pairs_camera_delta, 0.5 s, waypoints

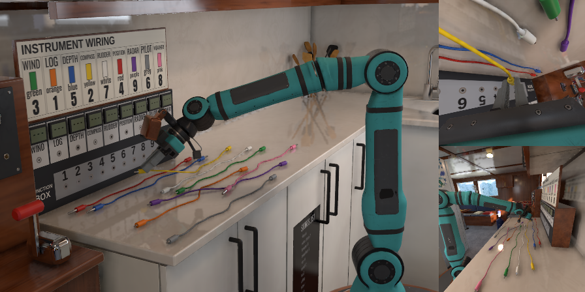R -216 62 1653, -69 71 -12, 38 22 -90, 12. Camera 541, -2 -97 -25

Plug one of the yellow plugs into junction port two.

position x=-61 y=+8 z=-69 rotation rx=+1.0 ry=+34.2 rz=+9.0 grip=-12
